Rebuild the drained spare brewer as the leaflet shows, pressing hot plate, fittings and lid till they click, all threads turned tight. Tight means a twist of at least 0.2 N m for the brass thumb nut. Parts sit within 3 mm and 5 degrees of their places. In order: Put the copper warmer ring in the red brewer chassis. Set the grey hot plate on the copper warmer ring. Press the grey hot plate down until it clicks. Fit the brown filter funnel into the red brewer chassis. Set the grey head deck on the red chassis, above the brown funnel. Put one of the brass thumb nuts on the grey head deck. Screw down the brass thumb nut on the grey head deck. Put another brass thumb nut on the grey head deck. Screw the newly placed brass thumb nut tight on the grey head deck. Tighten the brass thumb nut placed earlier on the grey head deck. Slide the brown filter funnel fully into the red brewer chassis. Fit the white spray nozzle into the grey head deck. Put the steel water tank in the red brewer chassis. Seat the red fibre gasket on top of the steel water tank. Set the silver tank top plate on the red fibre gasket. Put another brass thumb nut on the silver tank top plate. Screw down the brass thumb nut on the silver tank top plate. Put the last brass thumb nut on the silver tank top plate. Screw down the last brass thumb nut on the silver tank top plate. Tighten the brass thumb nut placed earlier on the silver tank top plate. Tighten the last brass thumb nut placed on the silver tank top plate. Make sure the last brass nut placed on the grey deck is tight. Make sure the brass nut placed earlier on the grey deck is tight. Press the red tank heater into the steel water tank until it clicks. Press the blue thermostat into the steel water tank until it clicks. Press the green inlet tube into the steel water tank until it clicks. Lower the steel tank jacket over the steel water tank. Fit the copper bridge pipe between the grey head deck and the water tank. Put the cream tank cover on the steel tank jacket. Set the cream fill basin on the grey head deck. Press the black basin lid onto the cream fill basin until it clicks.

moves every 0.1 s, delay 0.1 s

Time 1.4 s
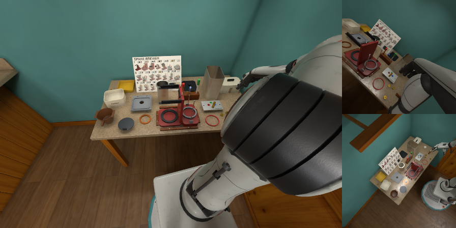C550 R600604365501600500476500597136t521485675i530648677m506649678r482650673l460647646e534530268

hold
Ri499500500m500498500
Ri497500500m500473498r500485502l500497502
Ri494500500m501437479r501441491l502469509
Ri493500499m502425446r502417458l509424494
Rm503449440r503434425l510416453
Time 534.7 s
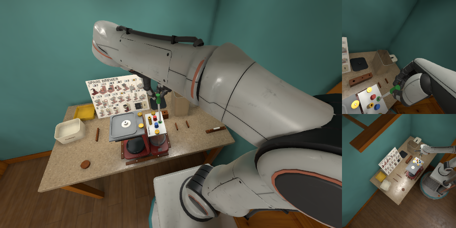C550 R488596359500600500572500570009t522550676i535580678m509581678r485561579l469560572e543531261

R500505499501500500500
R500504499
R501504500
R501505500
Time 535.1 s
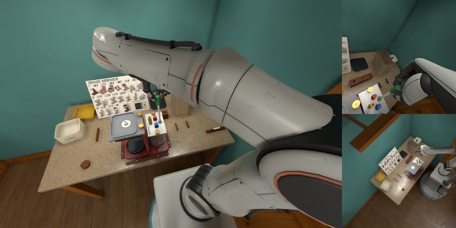C550 R487599358500600502572499570009t522550676i535580678m509581678r485561579l469560572e543531261

R501505500
R501504500
R501504500
R501504500
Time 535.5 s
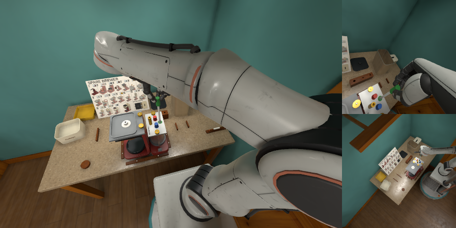C550 R487601358500600502572499570009t522550676i535580678m509581678r485561579l469560572e543531261

hold
hold
R501500500
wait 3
R501504499
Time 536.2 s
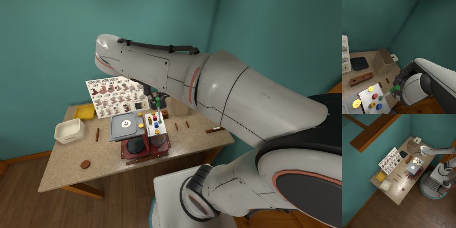C550 R487602359500600502572499570009t522550676i535580678m509581678r485561579l469560572e543531261

R501510499
R501518500
R501525500
R501530500
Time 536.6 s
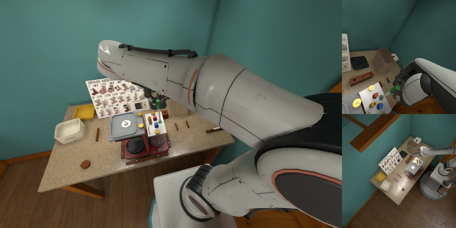C550 R487607359500600502572499570009t522550676i535580678m509581678r485561579l469560572e542531261

R501532500
R501533499
R502534499
R502532500
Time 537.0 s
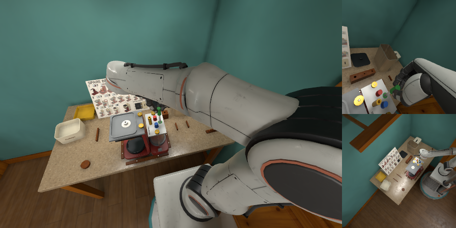C550 R487621359500600501572499570009t522550676i535580678m509581678r485561579l469560572e540530263

R502527500
R501520499
R501512499501500500500
R501506500
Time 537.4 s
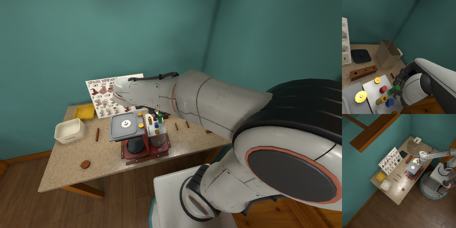C550 R487633359500600501572499570009t522550676i535580678m509581678r485561579l469560572e537530266

R501501500
hold
hold
R501500500t505528489i496486495m499486493
R501502500t506536485i495482493m498483491
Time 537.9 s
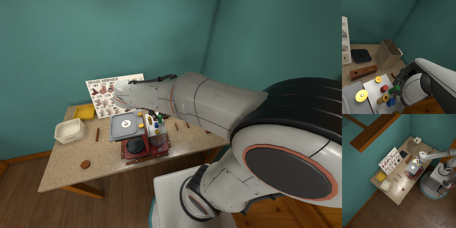C550 R487635359500600502572498570009t522550676i535580678m509581678r485561579l469560572e537530266

R501505500t506537484i495481492m498482491
R501507500t506538484i495479492m499481491
R502507500i496478491m500483491
R502508499
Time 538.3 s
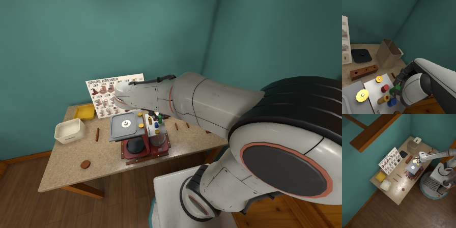C550 R487636359500600502571498570008t523551676i534581678m508579677r485561579l469560572e536530267

R502509499t504538484
Rt502537484i494480492
hold
R502509500
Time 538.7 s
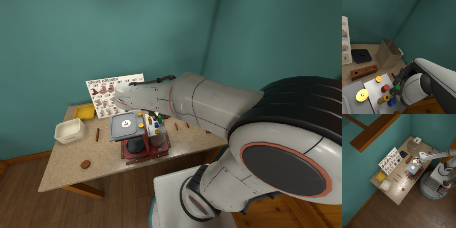C550 R487636359500600503571498570008t523551676i535580678m509579677r485561579l469560572e536530267

hold
R502509499
hold
hold
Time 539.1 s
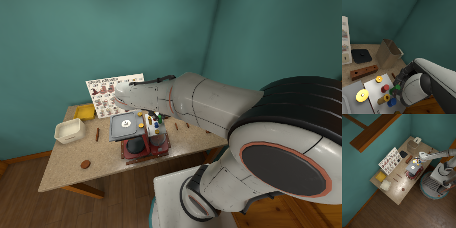C550 R487636359500600503571498570008t523551676i534581678m508579677r485561579l469560572e536530267

R502511499
R502513499
R502514499
R502515500
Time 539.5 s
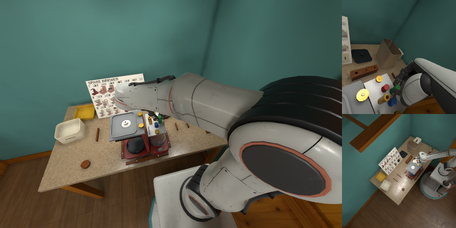C550 R487636359500600503571498570008t523551676i534581678m508579677r485561579l469560572e536530268

R502516500
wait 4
R502517500
hold
hold
R502510500t501520493i498489496m500491496
R502505500t500500501i500499500m500499500
R502500500t500499500i500501500m500501500
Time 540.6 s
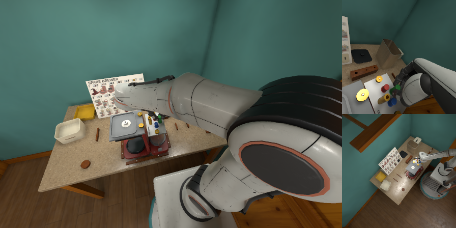C550 R487636359500600503572498570008t523551676i534581678m508579677r485561579l469560572e536530268

R502495500t500499500i499502500m500502500
R501486500t500500499i499503500m500503500
R501478500t500499499i500502500m500503500
R501480500t499494499i500509499m500508500r500498505l501498505
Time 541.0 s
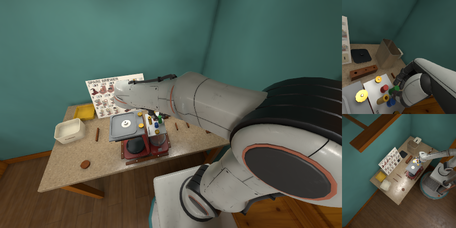C550 R487634359500600502572498570015t523546677i534583679m508582677r485561579l469560572e537530266

R501487500t499495500i500507499l500498504
R500494500t499497501i500505500m501506501r500497509l501497508
Rr500499506l500500505
R501500500r500500505l500501504
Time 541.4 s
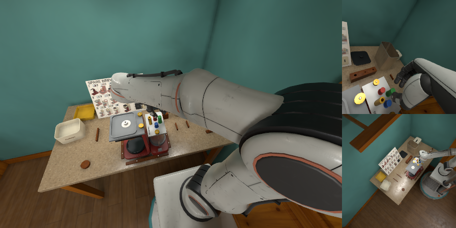C550 R487627359500600502572498570027t522542676i534591678m508590677r486559585l469557577e539530265

Rr500500503l501500502
R501500500r500500503l501500502
Rl501499502
Rt499498500i500503501m500501500l500500501
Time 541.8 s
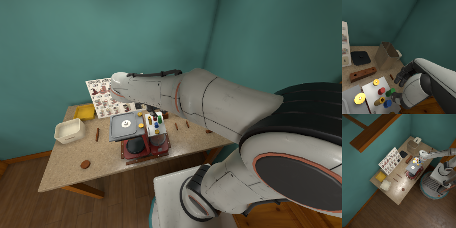C550 R487627359500600502572498570028t522542677i534591678m509591678r486558591l469557582e539530265

Rt499486502i500517503m500510502r500500504l500499502
Rt499467503i499537503m499525504r499502538l502496520
Rt500453500i497542500m498545502r495537573l500511553
Rt501461497i496536495m497544498r497574569l493556565
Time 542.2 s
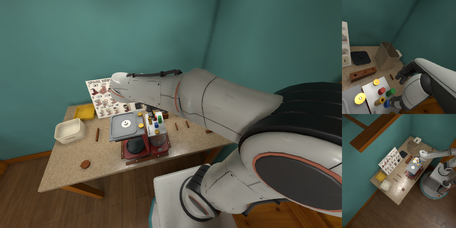C550 R487627359500600502572498570078t521517680i533622682m509611681r485556620l471552599e539530265

Rt501477495m497529496r498584534l488584539
Rr501543508l492572504
Rm500504499r500520498l498532493
Rr500509498l501509496
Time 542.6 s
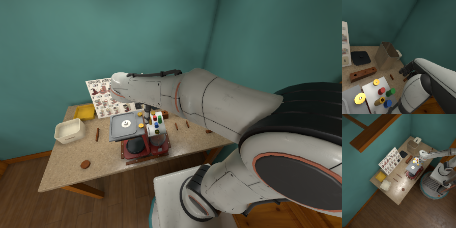C550 R487627359500600502572498570136t522485675i530646678m505648678r482641675l460634652e539530265

Rl500505498
hold
R502499501t500509501i500497500m500496500r500496500l500500501
R504498506499501501500t500515502i500491501m500491500r500490500l500494503
R507495512499502501500t500516501i500491500m500488500r500488500l500493504
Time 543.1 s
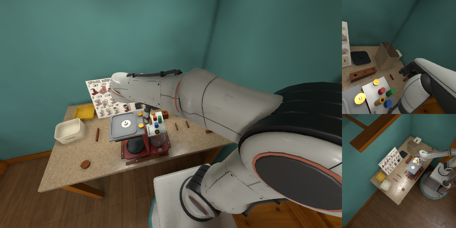C550 R488627359500600502572498570136t522487676i530644678m506648678r482648673l460645647e539530265

R512491521499504501500t500513500m500488500r500488500
R516488529499505502500t500511500i500499497m500488500r500488500l501496502
R521487538498507503500t499512500i500495499m500488500r500488500l501493503
R524488543498508503500t500513500i500489500m500488500r500488500l501492503
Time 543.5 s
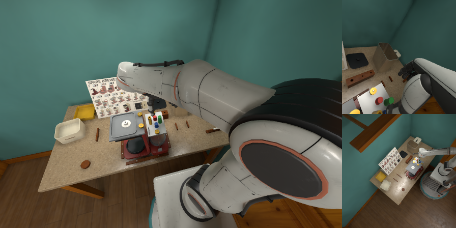C550 R492624367498600500575502566105t522507677i530634678m506632678r482632673l460638651e536530267

R525491545498508503500t500510500i500488500m500488500r500488500l500492503
R526494545498508503500t500509500i500489500m500488500r500488500l500492502
R526497546499508503500t500508500i500489500m500488500r500488500l500489501
R526499546499508503500t500508500i500488500m500488500r500488500l500486500
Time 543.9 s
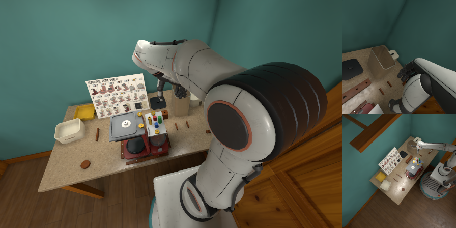C550 R502620386492600495582509556076t521521677i529620678m506616678r482615673l461627655e530531278

R526500546499508503500t500508500i500488500m500488500r500488500l500488500
R527500547499508503500t500508500i500488500m500488500r500488500l500488500
R526500546499508503500t500509500i500487500m500488500r500489500l500487500
R526501545499509503500t500510500i500487500m500495500r500495500l500488500
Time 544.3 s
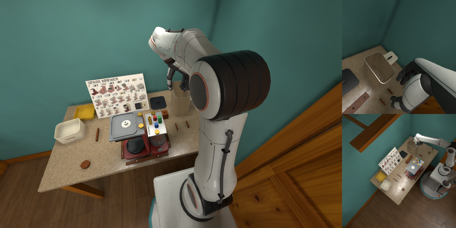C550 R512620404487599493587515547053t521530677i529606678m506602678r482601673l461612655e526535295

R526502545500508503500t500504500i500494500m500496500r500496500l500490500
R525505544500508503500t500504500i500495500l500495500
R525509544500508503500t500504499i500496499l500497500
R524516542500507504500t500501500i500498500
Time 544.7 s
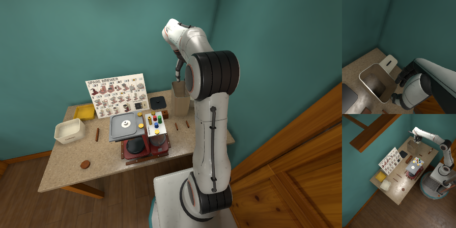C550 R524621427481598492592521534032t521539677i529593678m506592678r482592673l461596655e526543314

R522522538500507504500t500501500
R519526533501506503500
R514526525501505502500
R510523517501504501500
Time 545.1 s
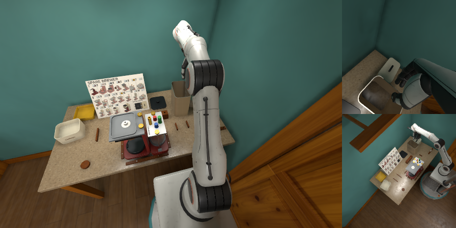C550 R533630443475596492593527524029t521541677i529591678m506592678r482592673l461595655e529558332

R505517509
R502511503
R500504500501500500500
hold
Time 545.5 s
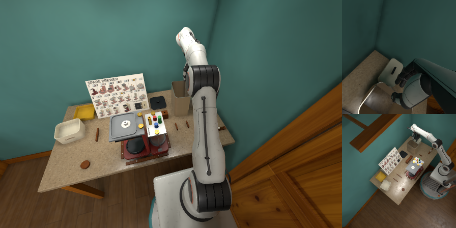C550 R536638449473596493594528521029t522542677i529591678m506592678r482592673l461595655e530564338

hold
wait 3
R500499498
hold
hold
